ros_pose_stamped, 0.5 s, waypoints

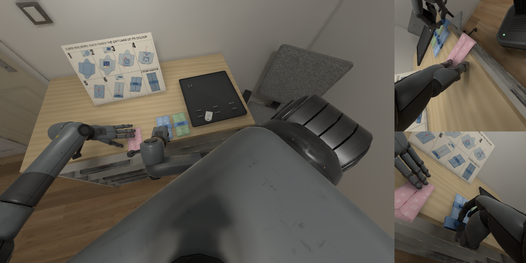R 420 -65 899, 6 -3 -100, 83 -56 6, 0, tips 17 35 107, 25 55 109, 6 45 64, -14 42 57. L 599 129 873, 40 11 -91, 27 94 23, 49, tips 71 -87 87, 34 -149 88, 6 -156 97, -22 -148 92. Base. Camera 99 -38 1529, 36 -28 -89, -61 -79 0
right_pose: {position: {x: 0.4196, y: -0.0646, z: 0.8991}, orientation: {x: 0.883, y: 0.469, z: 0.018, w: 0.026}}
right_gripper: {position: 0.0000}
right_thumb: {thumb_x: 0.0171, thumb_y: 0.0350, thumb_z: 0.1073}
right_index: {index_x: 0.0246, index_y: 0.0545, index_z: 0.1091}
right_middle: {middle_x: 0.0056, middle_y: 0.0450, middle_z: 0.0636}
right_ring: {ring_x: -0.0135, ring_y: 0.0423, ring_z: 0.0568}
left_pose: {position: {x: 0.5995, y: 0.1293, z: 0.8728}, orientation: {x: 0.157, y: 0.965, z: 0.087, w: 0.191}}
left_gripper: {position: 0.0490}
left_thumb: {thumb_x: 0.0708, thumb_y: -0.0872, thumb_z: 0.0866}
left_index: {index_x: 0.0342, index_y: -0.1491, index_z: 0.0877}
left_middle: {middle_x: 0.0056, middle_y: -0.1564, middle_z: 0.0973}
left_ring: {ring_x: -0.0223, ring_y: -0.1482, ring_z: 0.0922}
base: {forward: 0.0000, left: 0.0000, turn_left: 0.000}

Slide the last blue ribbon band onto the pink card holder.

right_pose: {position: {x: 0.4272, y: 0.0470, z: 0.8833}, orientation: {x: 0.899, y: 0.436, z: 0.020, w: 0.030}}
right_thumb: {thumb_x: 0.0184, thumb_y: 0.0405, thumb_z: 0.1051}
right_index: {index_x: 0.0241, index_y: 0.0486, index_z: 0.1050}
right_middle: {middle_x: 0.0056, middle_y: 0.0445, middle_z: 0.0642}
right_ring: {ring_x: -0.0133, ring_y: 0.0416, ring_z: 0.0570}
left_pose: {position: {x: 0.5994, y: 0.1310, z: 0.8689}, orientation: {x: 0.159, y: 0.963, z: 0.100, w: 0.191}}
left_gripper: {position: 0.0464}
left_index: {index_x: 0.0342, index_y: -0.1499, index_z: 0.0840}
left_middle: {middle_x: 0.0056, middle_y: -0.1514, middle_z: 0.1032}
left_ring: {ring_x: -0.0222, ring_y: -0.1482, ring_z: 0.0922}
